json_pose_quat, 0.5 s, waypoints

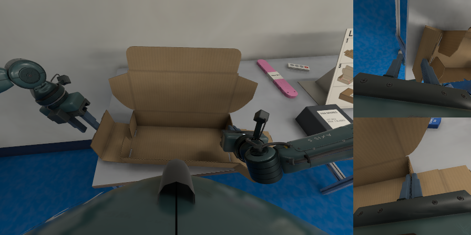R 418 -183 66, 83 -3 -56, -4 -100 -2, 2. L 413 278 85, -1 -30 -96, -4 -95 30, 44. Base. Head 0 50. Camera 105 0 498, 64 0 -77, 0 -100 0
{"right": {"position": [0.418, -0.183, 0.066], "rotation": [0.003, 0.883, -0.023, 0.469], "gripper": 0.002}, "left": {"position": [0.413, 0.278, 0.085], "rotation": [0.150, 0.988, -0.021, -0.003], "gripper": 0.044}, "base": [0.000, 0.000, 0.000], "head": [-0.001, 0.873]}

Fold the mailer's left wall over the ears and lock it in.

{"right": {"position": [0.408, -0.183, 0.051], "rotation": [0.000, 0.855, -0.027, 0.518], "gripper": 0.000}, "left": {"position": [0.412, 0.231, 0.085], "rotation": [0.297, 0.955, -0.018, 0.000], "gripper": 0.075}}
